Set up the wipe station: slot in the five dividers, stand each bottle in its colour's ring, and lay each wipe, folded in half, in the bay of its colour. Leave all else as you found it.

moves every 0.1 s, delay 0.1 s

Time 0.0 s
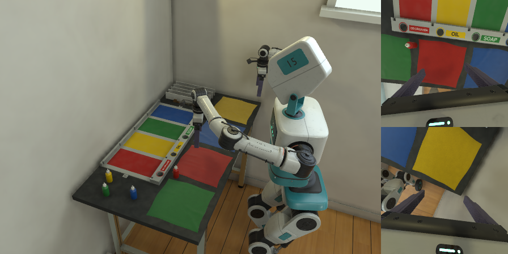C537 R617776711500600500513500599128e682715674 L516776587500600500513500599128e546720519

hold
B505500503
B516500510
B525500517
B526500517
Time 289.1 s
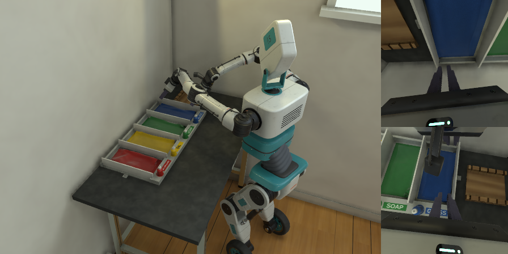C537 R510791694457588518539500592016e609709700 L460791715452581533461514409016e514729621

hold
hold
hold
hold
R502495498500500500503 L501495497500500500503
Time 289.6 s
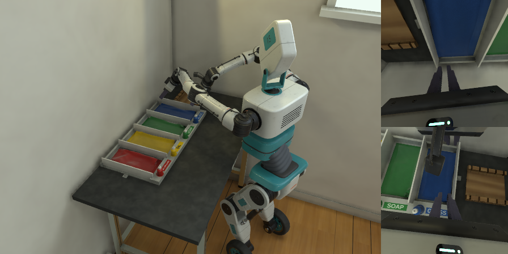C537 R511791694457588518539500592016e609709700 L461791715452581533461514409016e515730622

R504489494500499500513 L503489493499499500513
R508479489 L506479486498498500500
R513472485500498500523e513479499 L510472481497498500523
R516469484500497500500e516477499 L512468477497498500500
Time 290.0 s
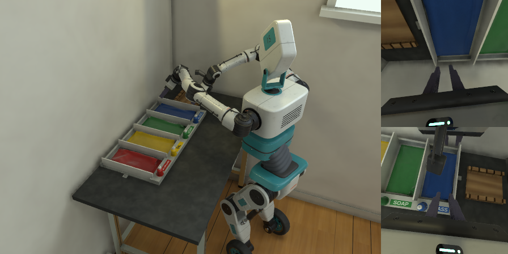C537 R514782690456588518537500593039e612703700 L463782710451582530463511408039e511722616

R518471482500496500506e517481500 L514471475497497500506
R523477482499495498500e519485503 L516477473497494498500
R528482484499493496505e520488505 L519482471497492497505
R531485484499492496500e522490506 L522485469497492497500
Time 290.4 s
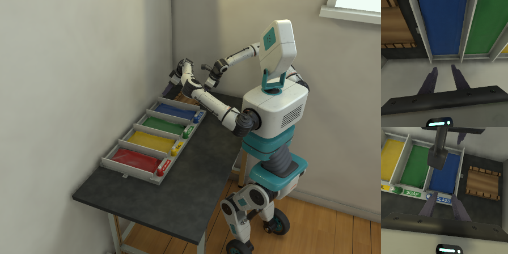C537 R524771682457589514529499596050e621695701 L470771698450583523471508405050e507711608

R533488484499492496505e522492506 L524488468497492497505
R533489484499492496500e521493506 L524489468497491496500
R533489484499491495505e521494506 L524490468497491496505
R534490484499491495500e520495505 L524489467497492497500
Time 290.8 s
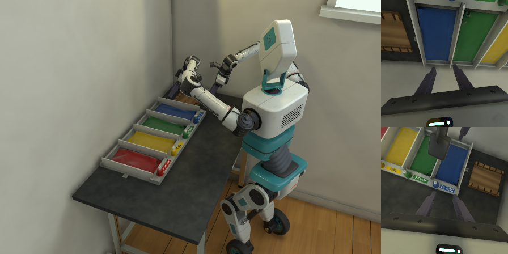C537 R539766674461592507517499599060e631692703 L480766684451586514483506402060e505704600

R534490484499492496505e521495504 L525489467497492497505
R534489484499492496500 L525489468497491496500
R533489485499492496504 L524490469497491496504
R529491486500493496500 L522491472497492497500
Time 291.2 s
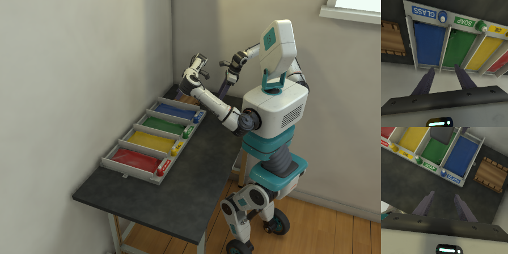C537 R554761667465594502504500600069e641690705 L491761669454588505496503400069e505699593

R525492488500494496500 L519492475497493497500e503489491
R518494491499495497500 L514494482
R511496495499497498500 L508496490498497499500
R505499498 L503499496
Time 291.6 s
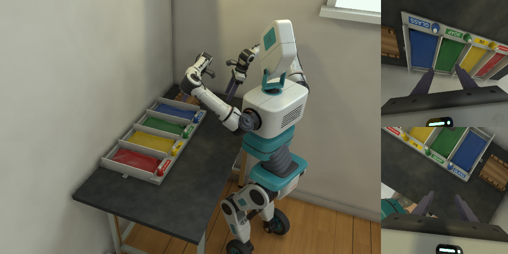C537 R562758663468595499497500600069e645690706 L497758661455589499503500400069e505696590

L501500499
L501500500500500499500
L500500500
hold
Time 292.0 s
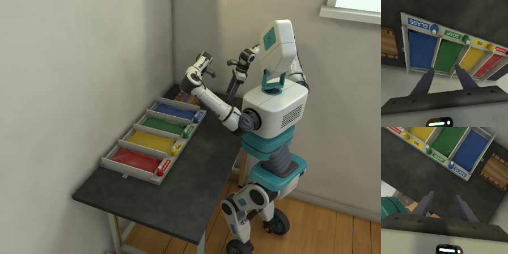C537 R562758663469595499497500600069e645690706 L497758661456590499503500400069e505696590

hold
hold
hold
hold
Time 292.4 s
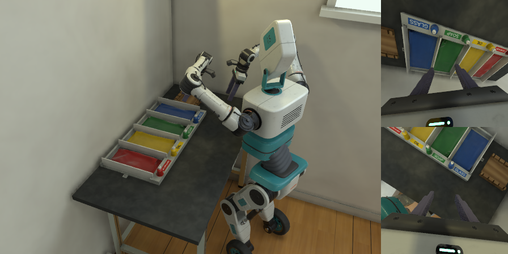C537 R562758663469595499497500600069e645690706 L497758661456590499503500400069e505696590

hold
hold
hold
hold
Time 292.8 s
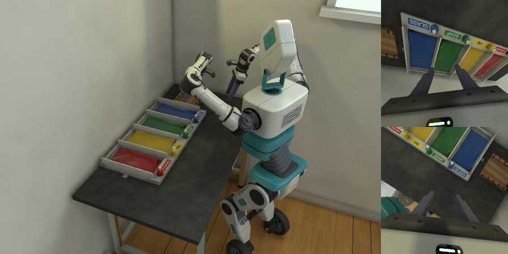C537 R562758663469595499497500600069e645690706 L497758661456590499503500400069e505696590

done
